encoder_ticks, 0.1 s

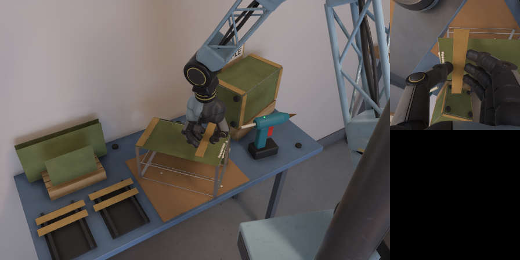R joints -16 26 13 123 -28 33 -8, 562 212 239, 10 -12 -99, 51 86 -5, 22, tips 0 -16 175, 30 29 178, 0 30 178, -30 30 178. Torso joints 572. Base. Camera -243 426 986, 74 -16 -65, -19 -98 3
1869,2342,2202,3444,1735,2423,1952,22,0,-16,175,30,29,178,0,30,178,-30,30,178,572,0,0,2048

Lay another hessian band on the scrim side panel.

1940,2356,2201,3452,1845,2360,1776,7,0,-9,173,30,26,177,0,26,177,-30,25,177,571,0,0,2048
